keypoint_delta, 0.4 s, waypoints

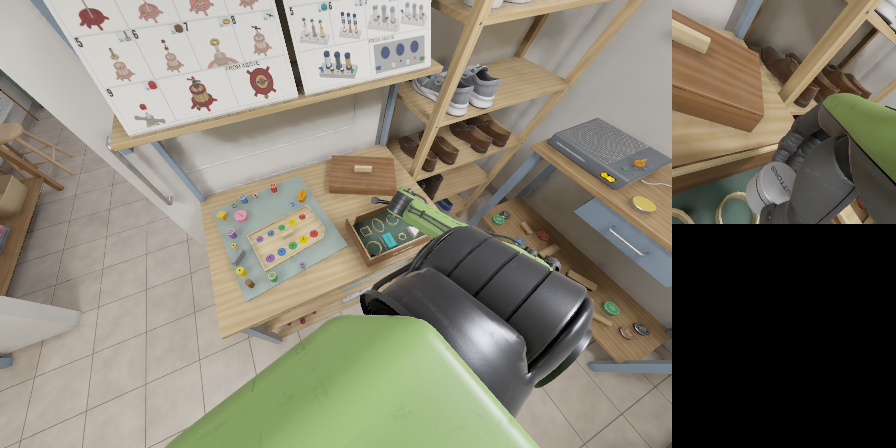R 236 697 509, 7 99 11, 44 -13 89, 36, tips 14 19 125, 24 70 125, 6 69 124, -10 43 55. Base. Camera 1663, 0 85 53, 100 0 0

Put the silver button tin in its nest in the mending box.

R504539507500497502490506474t501510499i499494500m500496499r500500500 B500500500
